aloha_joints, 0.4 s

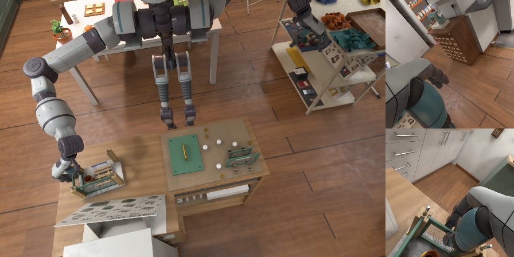R joints 95 67 -85 95 49 -87 108, 726 -555 129, 3 6 -100, 27 -96 -5, 1, tips 21 47 153, 30 69 154, 6 68 152. L joints 89 136 -64 128 74 -72 69, 267 739 409, 0 1 -100, -38 -92 -1, 119, tips 22 14 152, 30 -130 154, 6 -130 154. Torso joints 490. Base. Camera 1173 58 1210, -52 3 -86, 12 99 -4
[1.546, 2.374, -1.109, 2.230, 1.293, -1.260, 1.206, 1.00, 0.022, 0.014, 0.152, 0.030, -0.130, 0.154, 0.006, -0.130, 0.154, 1.662, 1.166, -1.490, 1.656, 0.852, -1.521, 1.881, 0.01, 0.021, 0.047, 0.153, 0.030, 0.069, 0.154, 0.006, 0.068, 0.152, 0.490, 0.000, 0.000, 0.000]

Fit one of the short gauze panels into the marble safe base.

[1.546, 2.375, -1.109, 2.230, 1.294, -1.259, 1.205, 1.00, 0.022, 0.014, 0.152, 0.030, -0.130, 0.154, 0.006, -0.130, 0.154, 1.673, 1.172, -1.478, 1.666, 0.858, -1.538, 1.872, 0.04, 0.021, 0.046, 0.153, 0.030, 0.070, 0.154, 0.006, 0.069, 0.152, 0.490, 0.000, 0.000, 0.000]
